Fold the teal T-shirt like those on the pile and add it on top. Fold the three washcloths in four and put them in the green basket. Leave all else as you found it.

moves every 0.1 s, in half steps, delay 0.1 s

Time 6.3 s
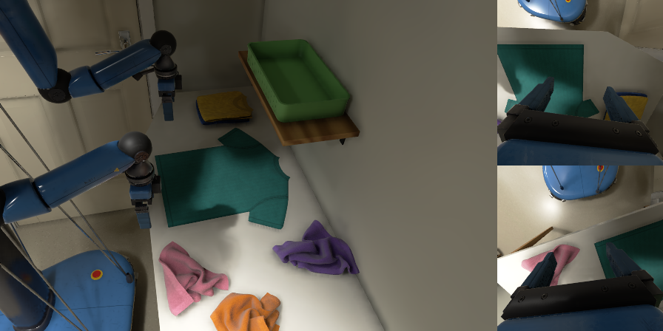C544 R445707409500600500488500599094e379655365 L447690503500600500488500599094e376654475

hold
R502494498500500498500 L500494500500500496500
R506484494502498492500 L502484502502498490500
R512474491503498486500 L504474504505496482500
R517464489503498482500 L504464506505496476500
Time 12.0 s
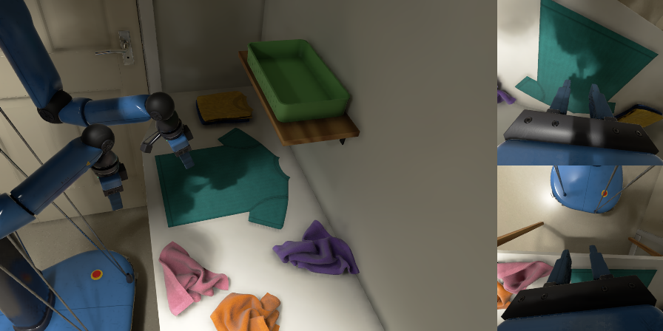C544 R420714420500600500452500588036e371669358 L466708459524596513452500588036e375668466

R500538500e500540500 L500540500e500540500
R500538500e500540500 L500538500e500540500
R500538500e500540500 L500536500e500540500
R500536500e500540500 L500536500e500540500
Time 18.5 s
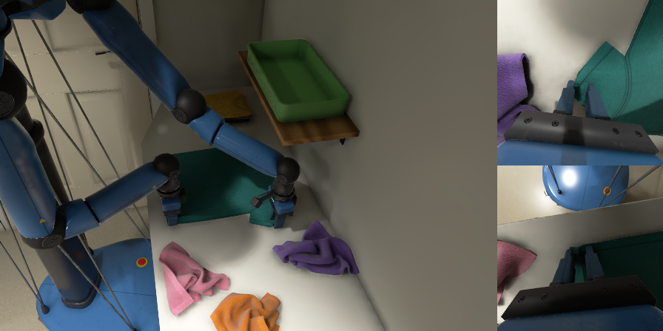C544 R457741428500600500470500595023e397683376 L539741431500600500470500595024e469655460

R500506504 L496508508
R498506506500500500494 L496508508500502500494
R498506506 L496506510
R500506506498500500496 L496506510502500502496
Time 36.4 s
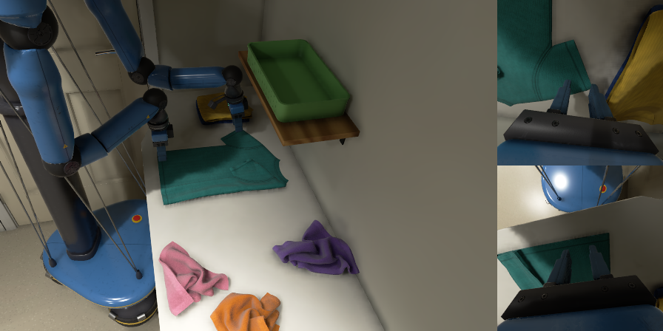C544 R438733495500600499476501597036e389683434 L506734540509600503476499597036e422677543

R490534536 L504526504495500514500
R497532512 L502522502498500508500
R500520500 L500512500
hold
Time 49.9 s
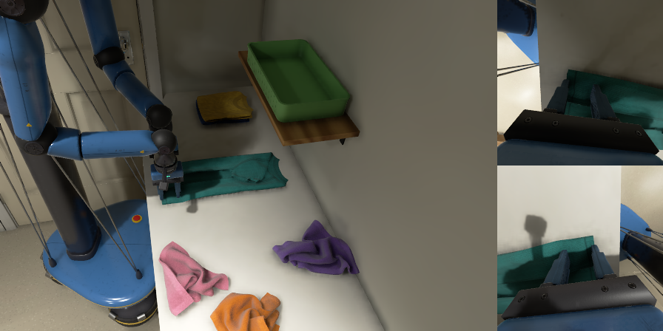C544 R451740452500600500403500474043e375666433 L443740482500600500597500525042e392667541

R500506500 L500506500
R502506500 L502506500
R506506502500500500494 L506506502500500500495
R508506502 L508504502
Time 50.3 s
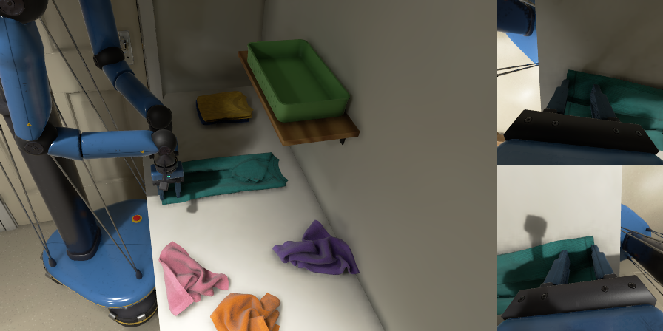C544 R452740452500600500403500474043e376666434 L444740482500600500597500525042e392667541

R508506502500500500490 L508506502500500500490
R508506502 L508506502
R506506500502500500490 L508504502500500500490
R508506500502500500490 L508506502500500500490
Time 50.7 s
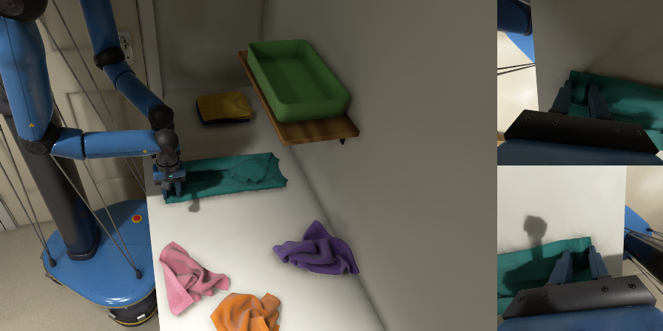C544 R453740453500600500403500474024e377666434 L445740483500600500597500525032e392667541

R508506502500500500495 L508506502500500500490
R508506502 L508506502500500500490
R506506500500500500493 L508506502
R506506500 L508506504502500500490
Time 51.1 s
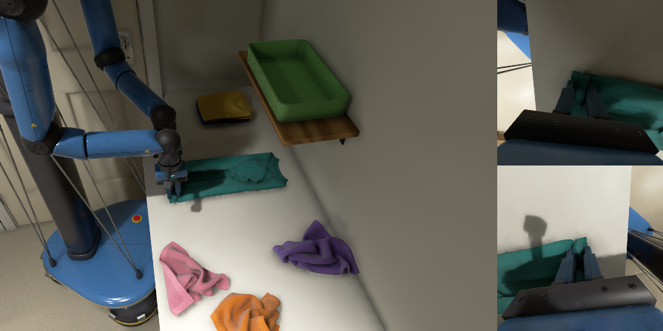C544 R455740453500600500403500474013e378666434 L447740483500600500597500525023e393667540

R508506502500500500495 L508506504502500500490
R508506502 L508506504500500500490
R506506500500500500495 L506506502500500500492
R504506500500500500495 L504506502500500500493
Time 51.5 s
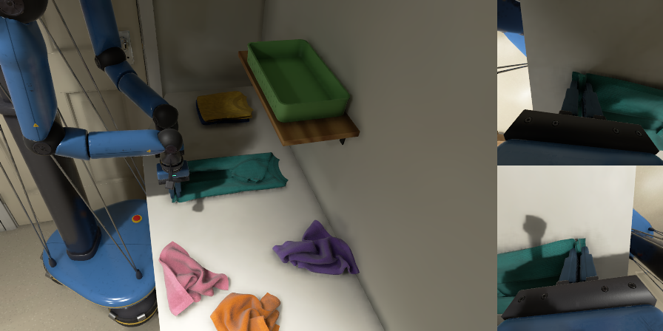C544 R456740453500600499403500474008e380667434 L448740483500600500597500525010e394667540

L502508502500500500495
hold
L500506502
hold
R502504500
hold
R502506500
hold
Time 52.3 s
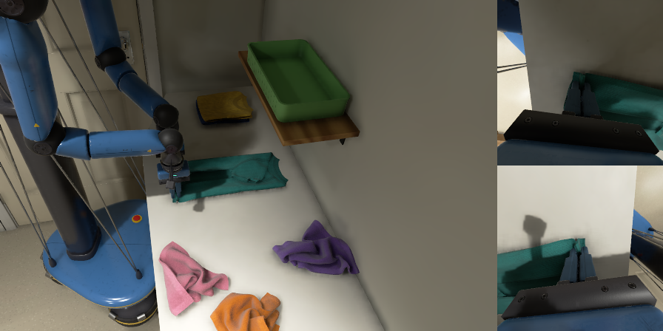C544 R456740453500600499403500474008e380667435 L448740483500600500597500525008e394667540

hold
R498494500 L496494500
R496478498502500500500 L492480500
R490462496 L488462497500498500500
R484448495 L482448495
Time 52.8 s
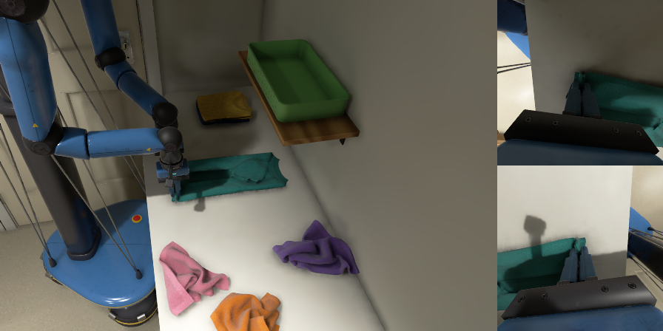C544 R455735453500600500403500474008e378666434 L447735483500600500597500525007e392667541

R480444495 L478444495
R476444495 L476444493
R474446493 L474446493
R474448493 L474448493
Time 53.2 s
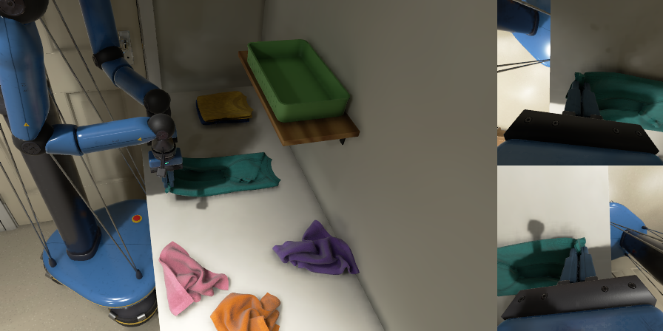C544 R450723452501600500403501474008e372665433 L442723482500600500597500526007e390667543

R474448493 L474448493
R480446493 L480446493
R500448500 L500448500
R522454507 L522454505
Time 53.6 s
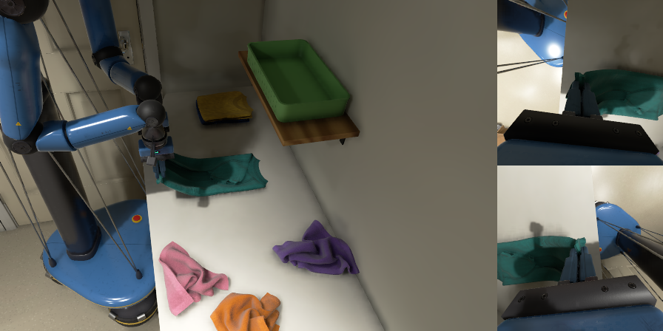C544 R446711451501600500403501474008e370664432 L438711481500600500597500526007e390667543

R542468510500500502500 L542468510
R553484513 L551482512
R547492512 L547492512
R534496508 L534498510
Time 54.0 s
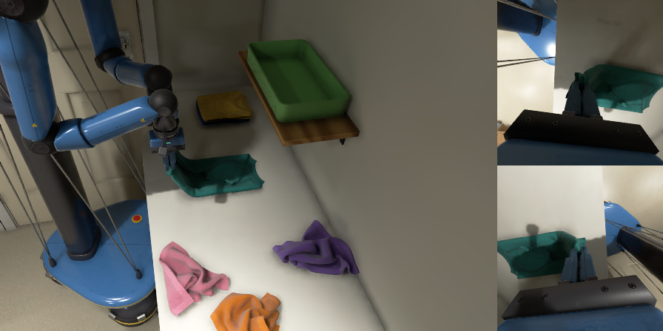C544 R456706453499600500403500474008e381667435 L448706483500600500597500526007e394667539

R516498503 L516498505
hold
hold
hold
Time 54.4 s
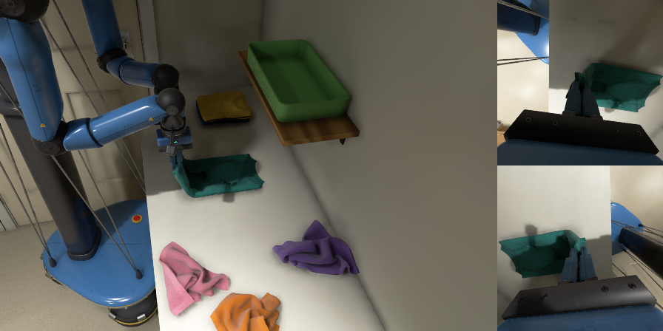C544 R458706453500600500403500474008e383667436 L450706484500600500597500526007e395667538

hold
hold
hold
R510500504 L512500503
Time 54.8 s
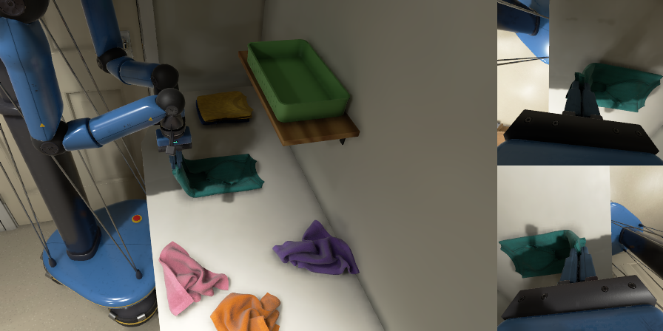C544 R459706453500600500403500474008e383667436 L450706484500600500597500526007e395667538

R524502509 L526502507
R541504514 L541502512
R553504517 L553502517502500500500
R557504519500502498500 L559504517
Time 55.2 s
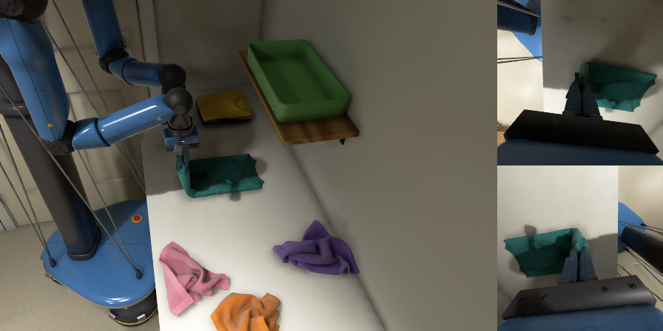C544 R467706456499600500403500474008e392667438 L459706486500600500597500526007e399666536

R557506519 L559506517
R553510517 L555510517
R553512515 L553512515
R553514515 L553516515
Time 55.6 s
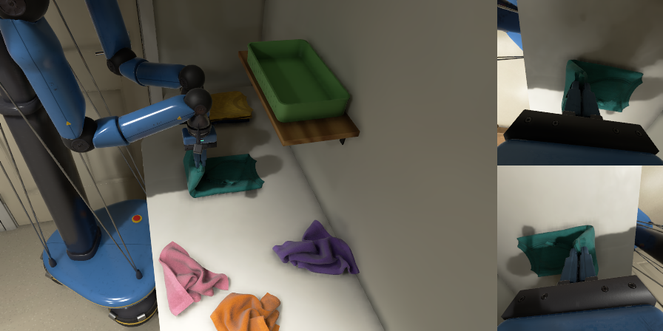C544 R479709460500600500403500475008e403667440 L471709490500600501597500526007e406665533

R553518515500500500500 L553518515
R553522515 L553520515
R553524515 L551524514
R549528514 L549528514
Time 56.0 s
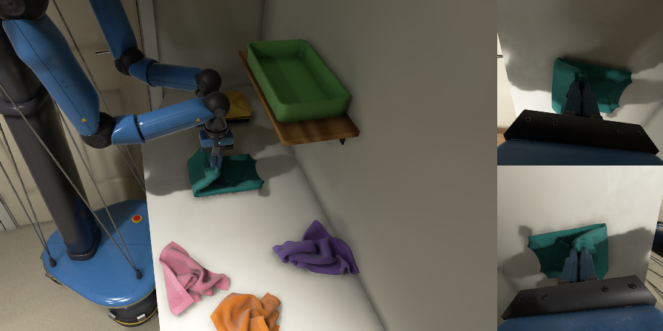C544 R491714463500600500403500475008e414664443 L483714493499600501597500526007e414663531

R545532514 L547532514
R543534512 L543534512
R543536512 L541536512
R542538510 L541538512
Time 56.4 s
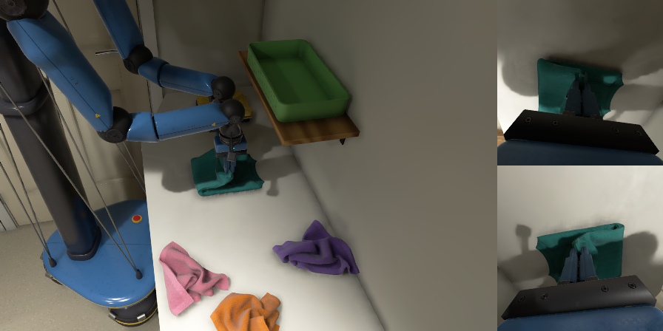C544 R501722466500600500403500475008e424661446 L493721496499600501597500526007e421660530

R542540510 L541540512
R540540510 L540542510
R536540510 L536542510
R528534507 L528534507
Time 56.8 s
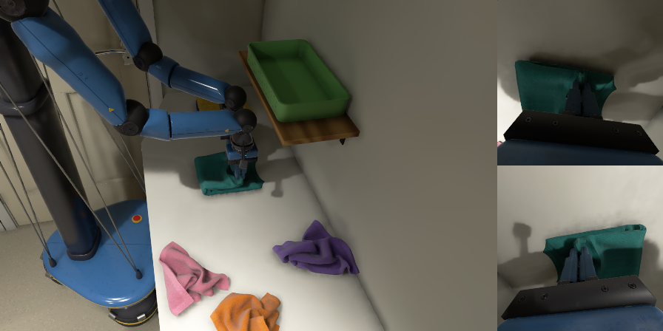C544 R510731468500600500403500475008e434656449 L502731498499600501597500526007e430655528

R518524505 L518524505
R508512502 L510512502
hold
hold
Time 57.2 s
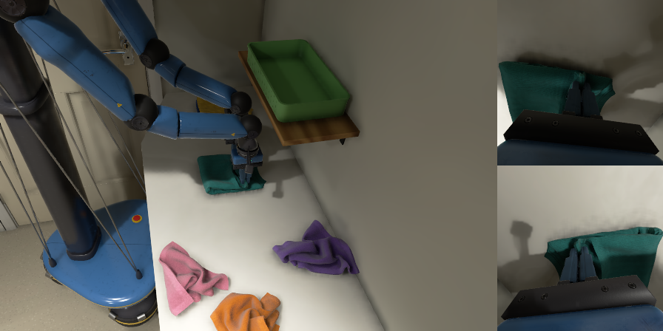C544 R513735469500600500403500475008e438654450 L505735499500600501597500526007e434653527

hold
hold
hold
hold
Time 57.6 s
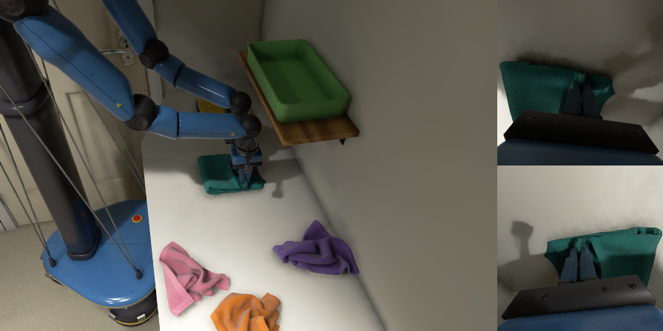C544 R512734469500600500403500475008e438654449 L505734499500600501597500526007e434653527

R506498502500500500510 L504498502500500500504
R510496502500500500527 L508496502500500500527
R516494505 L514494503
R518494503500500500540 L518494505498500500540
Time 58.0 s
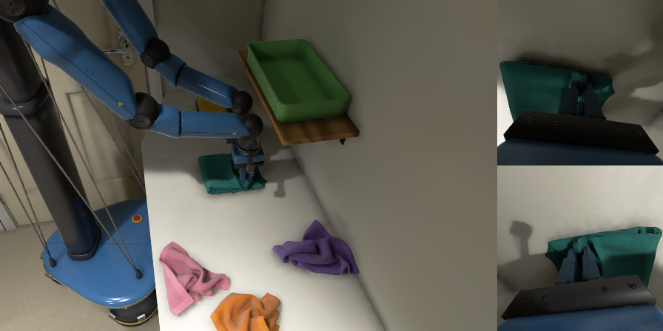C544 R514734469500600500403500475029e440652450 L507734500500600501597500526028e435652527

R522488499500500500527 L518488509498500500528
R520484491500500500523 L513484517500500500524
R517478475 L502480532
R514476457 L490476546
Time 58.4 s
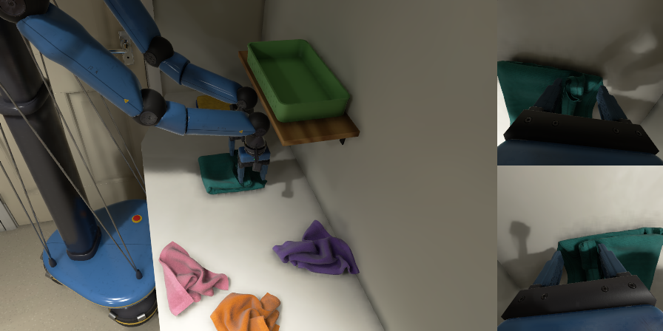C544 R519731467500600500403500475067e444650450 L509731504500600500597500525067e436652529

R509484444 L481482553
R503492442500500500505 L475492555500500500505
R495492442 L466494546
R485490445500500500503 L458490538500500500503
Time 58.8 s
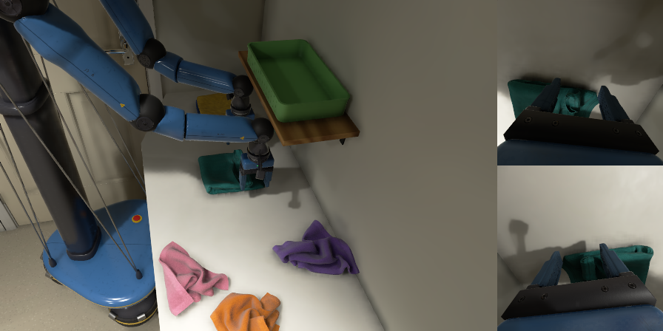C544 R520728454500600500403500475072e443651444 L504728515500600500597500526072e427658535

R468488452 L451488524
R458484460498500500504 L443486511500500500503
R452482464 L440484507
R454484466 L444484507
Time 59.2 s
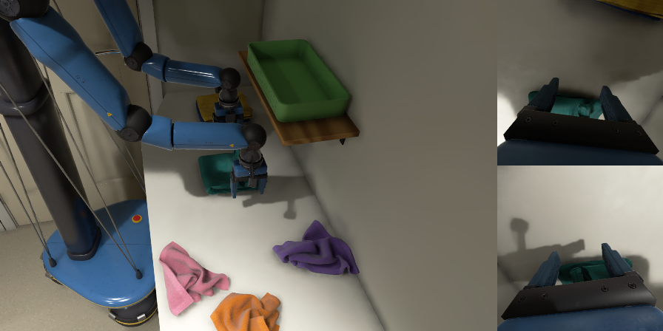C544 R512724445500600500403500475079e432658440 L492725519500600499597500525078e414663539

R463488472500500500500 L456488506
R475492481 L470492505
R488498489 L484496501
R498500496 L496500500500500500503
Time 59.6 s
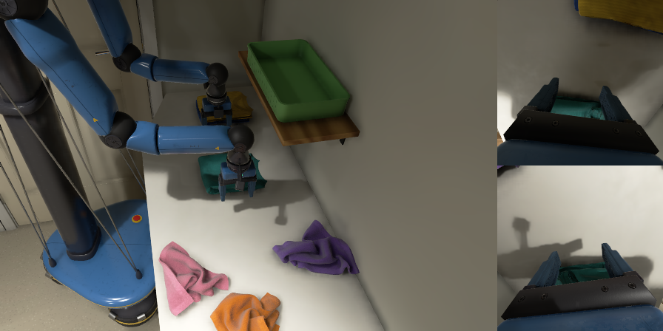C544 R506723440500600500403500475079e426661438 L484723520500600500597500525078e407665540

R500500500
hold
hold
hold
